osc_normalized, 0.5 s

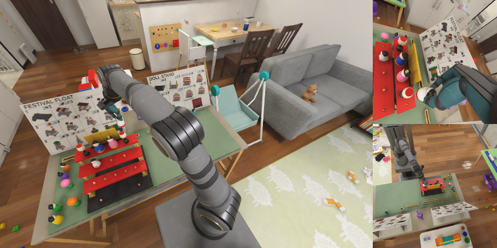R 518 214 297, -17 -12 -98, 79 58 -21, 10, tips 13 23 105, 13 53 106, 5 38 54. Base. Camera 11 126 728, 60 -28 -74, -42 -91 0

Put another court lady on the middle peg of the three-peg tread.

[-0.117, 0.174, 0.060, -0.003, -0.001, 0.570, 1.00, 0.000, 0.000, 0.000, 0.000, 0.000, 0.000, 0.000, 0.000, 0.000, 0.000, 0.000, 0.000]
